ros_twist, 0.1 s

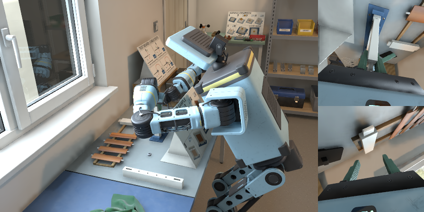R 599 -158 98, 79 36 -50, -23 93 30, 66. L 469 -35 188, 0 -50 -87, 100 0 0, 19. Base. Camera -80 1416 914, 32 -85 -42, -94 -34 -3

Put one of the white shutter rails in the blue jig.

right_twist: {linear: {x: 0.000, y: 0.000, z: 0.000}, angular: {x: 0.00, y: 0.00, z: 0.00}}
right_gripper: {position: 0.066}
left_twist: {linear: {x: 0.000, y: 0.000, z: -0.019}, angular: {x: 0.00, y: 0.00, z: 0.00}}
left_gripper: {position: 0.008}
cmd_vel: {linear: {x: 0.000, y: 0.000}, angular: {z: 0.00}}
